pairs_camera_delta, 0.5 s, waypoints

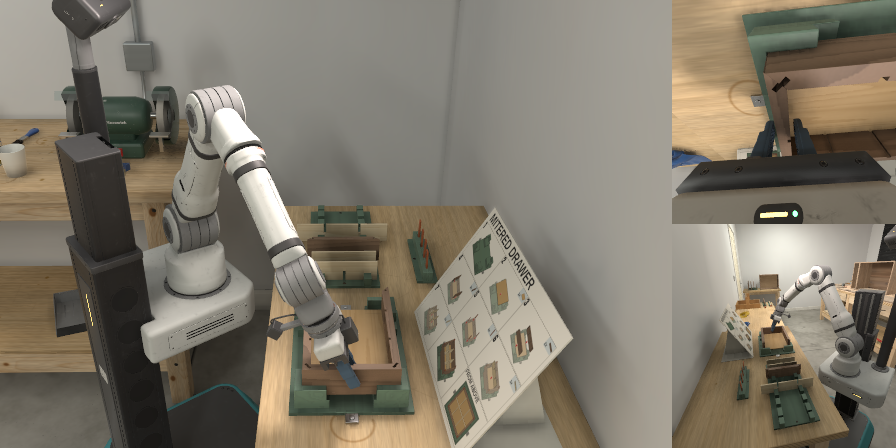R 29 273 1174, 40 80 45, -2 -49 87, 27. Camera 1717, 1 -88 -48

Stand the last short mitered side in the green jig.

position x=-1 y=-38 z=-13 rotation rx=-0.1 ry=+0.0 rz=+0.4 grip=+1
